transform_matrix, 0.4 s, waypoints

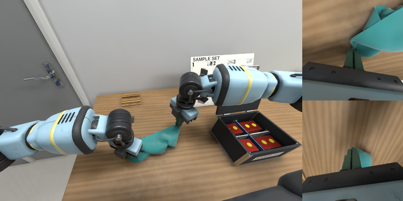R 473 -200 75, 1 1 -100, -95 -31 -1, 2. L 399 36 15, 0 -1 -100, -54 -84 1, 2. Base. Head -11 41. Camera 196 -16 480, 74 -14 -65, -19 -98 0
right matrix: 0.313 -0.950 0.007 0.473 -0.950 -0.313 0.008 -0.200 -0.005 -0.009 -1.000 0.075; gripper: 0.002
left matrix: 0.845 -0.535 -0.003 0.399 -0.535 -0.845 -0.006 0.036 0.001 0.006 -1.000 0.015; gripper: 0.002
base: 0.000 0.000 0.000
head: -0.191 0.714

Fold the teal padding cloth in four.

right matrix: 0.286 -0.958 0.006 0.480 -0.958 -0.286 0.010 -0.195 -0.008 -0.009 -1.000 0.133; gripper: 0.000
left matrix: 0.797 -0.603 0.001 0.411 -0.603 -0.797 -0.007 0.046 0.005 0.005 -1.000 0.077; gripper: 0.000
head: -0.189 0.715
